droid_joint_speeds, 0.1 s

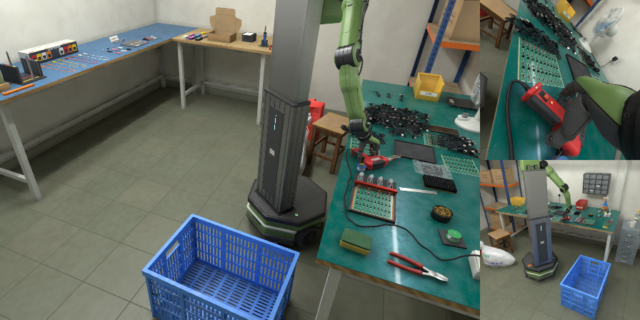R joints -43 32 53 26 23, 39 -459 784, 1 -16 -99, 100 5 0, 84, tips 16 -1 124, 23 100 125, 6 97 125, -10 39 63. Torso joints 930. Base. Camera -1166 -1278 1594, 44 72 -54, 86 -50 4

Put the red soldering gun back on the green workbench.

[0.00, 0.00, 0.00, 0.01, 0.00, 0.18, 0.000, 0.016, 0.003, -0.002, -0.034, 0.006, -0.001, -0.036, 0.006, 0.000, 0.011, 0.012, 0.000, 0.000, 0.000, 0.00]
